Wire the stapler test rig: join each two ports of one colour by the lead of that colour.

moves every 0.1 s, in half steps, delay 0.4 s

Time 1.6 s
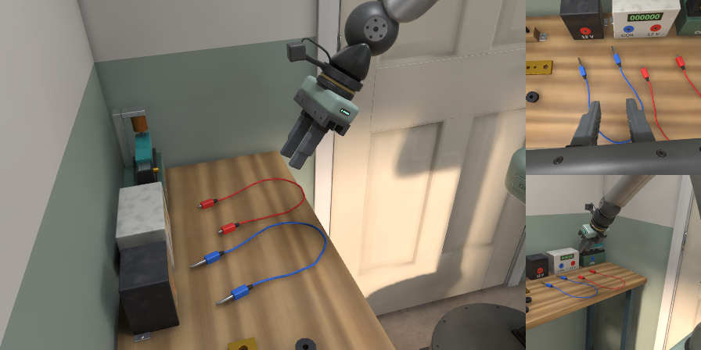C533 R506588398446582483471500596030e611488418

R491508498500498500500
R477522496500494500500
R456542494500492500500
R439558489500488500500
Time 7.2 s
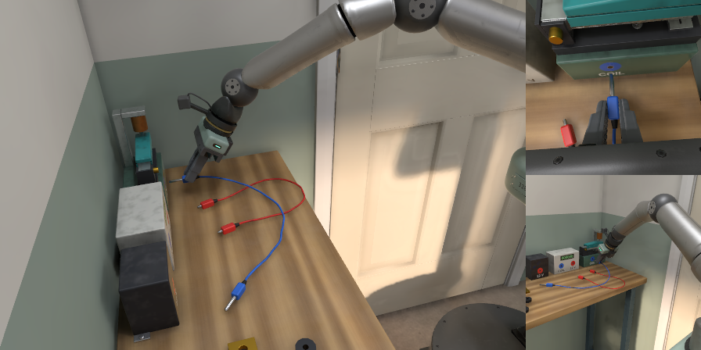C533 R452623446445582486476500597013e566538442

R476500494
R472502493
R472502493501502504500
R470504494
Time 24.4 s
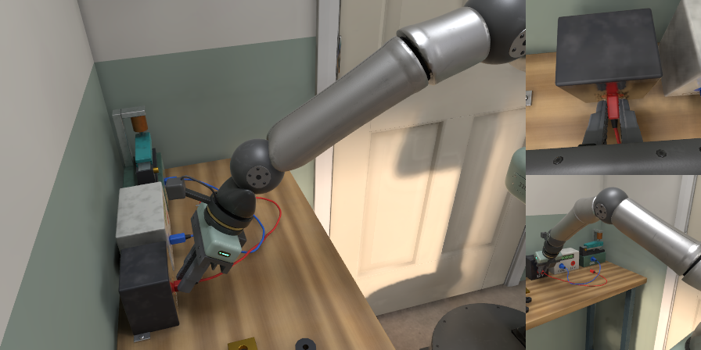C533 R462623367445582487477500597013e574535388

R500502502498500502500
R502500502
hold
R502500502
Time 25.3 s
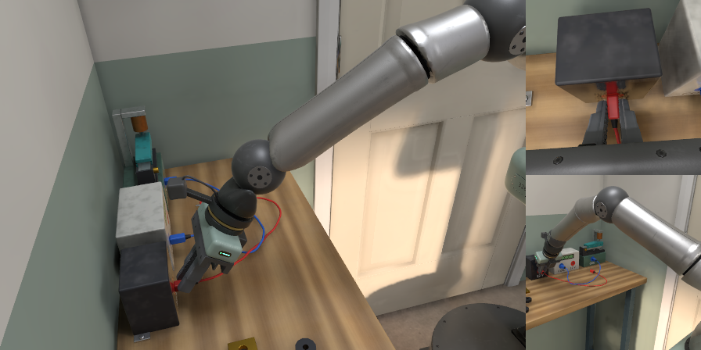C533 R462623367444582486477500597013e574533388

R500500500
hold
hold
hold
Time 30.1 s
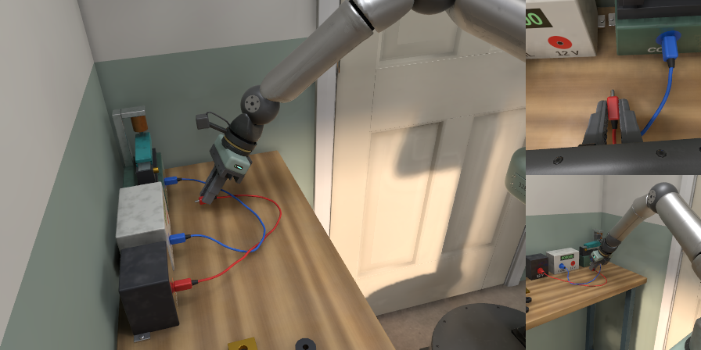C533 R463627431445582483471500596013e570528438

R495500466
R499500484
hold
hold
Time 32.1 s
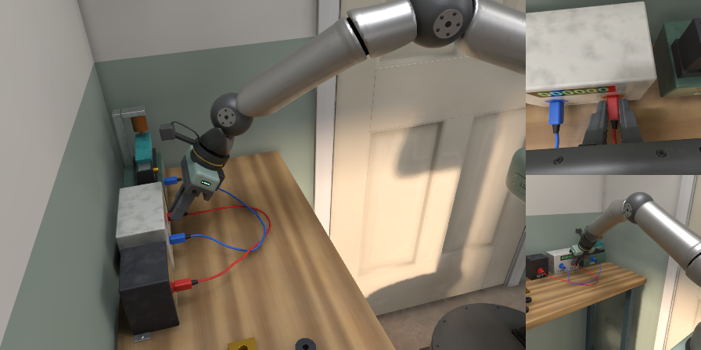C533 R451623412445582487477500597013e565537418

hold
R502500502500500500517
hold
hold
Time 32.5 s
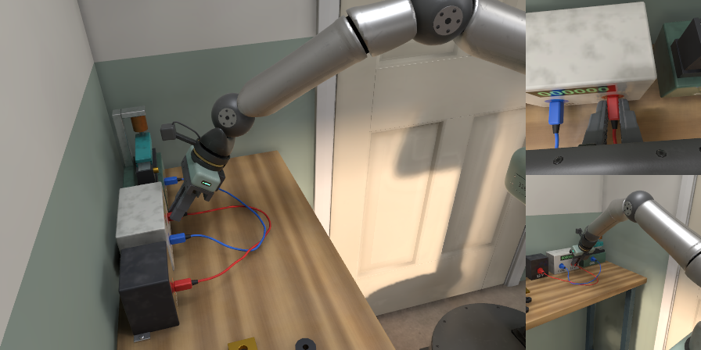C533 R451623412444582487477500597013e565536418

hold
hold
hold
R507486503
R517470503500500500504
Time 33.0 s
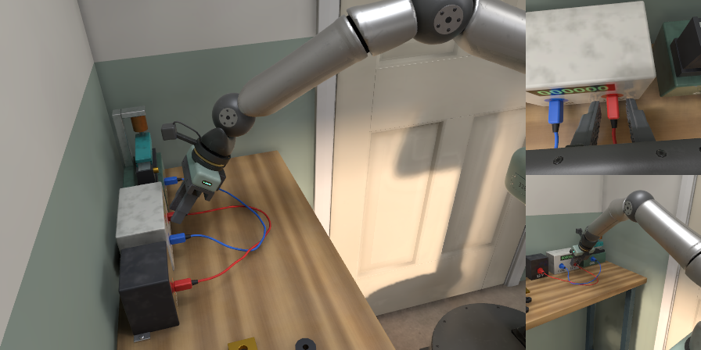C533 R451623412444582487477500597030e566535419

R532454508
R547444511500500498512
R562442514
R572448516500500500510e556420507
R572456516
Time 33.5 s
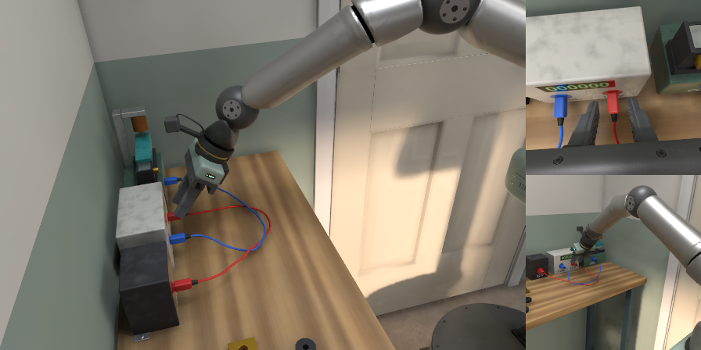C533 R455617413444582487477500597034e569528419

R566460516500500500504
R549472513
R532482508
R515492501
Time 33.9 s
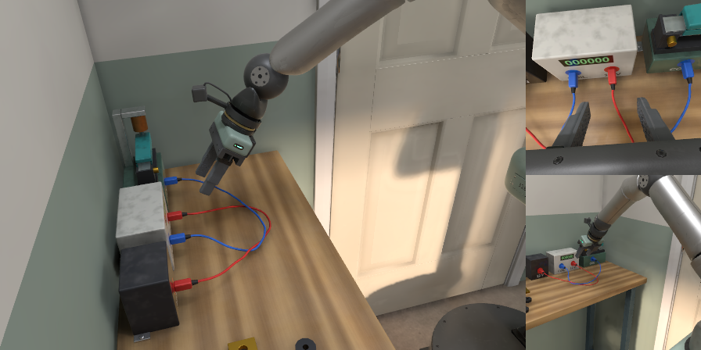C533 R468606416444582487477500597056e578515421

hold
hold
hold
hold
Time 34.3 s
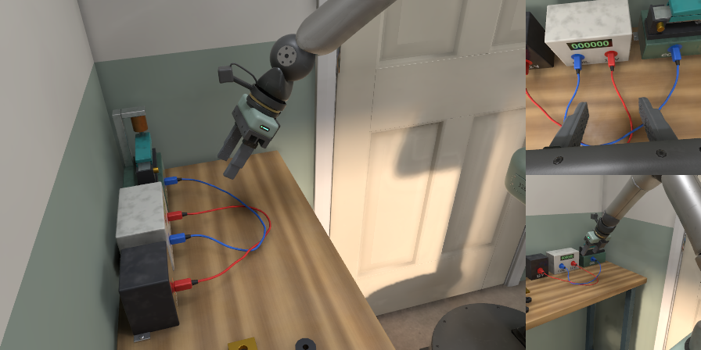C533 R478600418444582487477500597060e588504424

hold
hold
hold
hold
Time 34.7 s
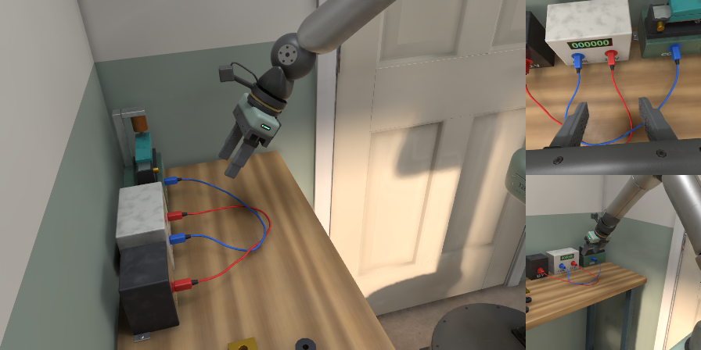C533 R478600418444582487477500597060e587504424

hold
hold
hold
hold
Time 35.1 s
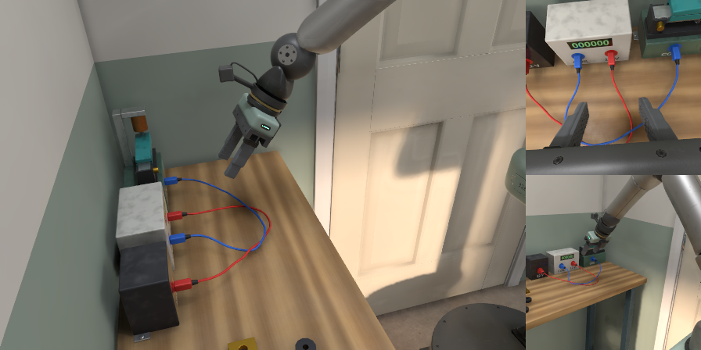C533 R478600418444582487477500597060e587504424

hold
hold
hold
hold
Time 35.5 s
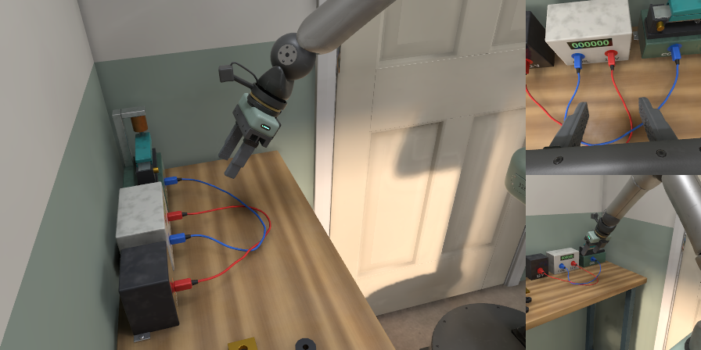C533 R478600418444582487477500597060e587504424

done
